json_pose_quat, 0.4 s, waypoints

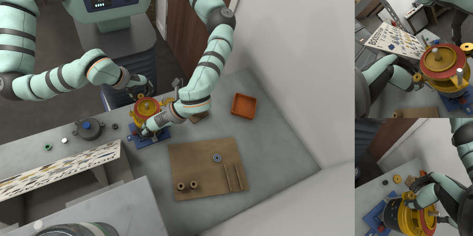R 426 -19 172, 19 2 -98, -12 99 0, 27, tips 13 19 104, 20 59 105, 5 59 105. L 555 -21 173, -19 -2 -98, -12 99 0, 27, tips 13 -19 104, 20 -59 105, 5 -58 105. Base. Camera 803 -100 760, -38 25 -89, 40 91 8
{"right": {"position": [0.426, -0.019, 0.172], "rotation": [0.094, -0.061, 0.994, 0.007], "gripper": 0.027, "thumb": [0.013, 0.019, 0.104], "index": [0.020, 0.059, 0.105], "middle": [0.005, 0.059, 0.105]}, "left": {"position": [0.555, -0.021, 0.173], "rotation": [0.097, 0.060, -0.994, 0.006], "gripper": 0.027, "thumb": [0.013, -0.019, 0.104], "index": [0.020, -0.059, 0.105], "middle": [0.005, -0.058, 0.105]}, "base": [0.000, 0.000, 0.000]}

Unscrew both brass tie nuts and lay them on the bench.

{"right": {"position": [0.427, -0.021, 0.170], "rotation": [0.093, 0.120, 0.988, -0.011], "gripper": 0.025, "thumb": [0.013, 0.021, 0.104], "index": [0.020, 0.057, 0.105], "middle": [0.005, 0.058, 0.105]}, "left": {"position": [0.555, -0.019, 0.171], "rotation": [0.093, -0.099, -0.991, -0.010], "gripper": 0.016, "thumb": [0.013, -0.024, 0.104], "index": [0.020, -0.058, 0.105], "middle": [0.005, -0.055, 0.105]}}
